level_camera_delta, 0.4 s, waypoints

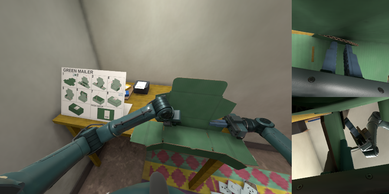R 341 402 333, -97 13 20, -20 0 -98, 3. L 142 414 348, 40 84 36, 90 -29 -32, 14. Base. Camera 1243, 0 58 81, 100 0 0

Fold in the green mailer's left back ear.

R499504500500500500497 L475502481496500492500 B500500500
